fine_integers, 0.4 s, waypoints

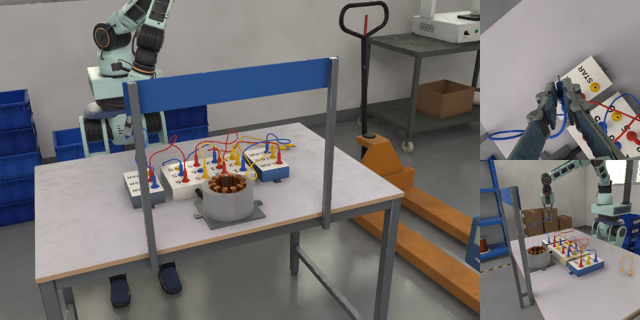R 562 -43 1037, -12 -31 -94, -93 37 -1, 11. Base. Camera 1983 -203 1546, -86 31 -41, 35 94 -3
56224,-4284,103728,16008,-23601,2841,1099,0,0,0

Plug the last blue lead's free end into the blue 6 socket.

55553,3556,103855,19696,-25410,-818,0,1,0,1
